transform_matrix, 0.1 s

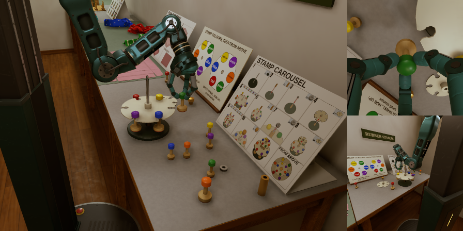R 429 63 998, 0 1 -100, -67 74 1, 22, tips 0 -18 152, 18 10 152, -16 9 152. Base. Camera 365 -895 1451, 3 87 -49, 100 -2 2
matrix: -0.743 -0.669 0.000 0.429 -0.669 0.743 0.010 0.063 -0.006 0.007 -1.000 0.998; gripper: 0.022; thumb: 0.000 -0.018 0.152; index: 0.018 0.010 0.152; middle: -0.016 0.009 0.152
base: 0.000 0.000 0.000

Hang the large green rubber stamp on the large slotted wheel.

matrix: -0.766 -0.643 -0.002 0.419 -0.643 0.766 0.006 0.044 -0.002 0.006 -1.000 0.983; gripper: 0.007; thumb: 0.000 -0.013 0.150; index: 0.011 0.005 0.149; middle: -0.010 0.005 0.149
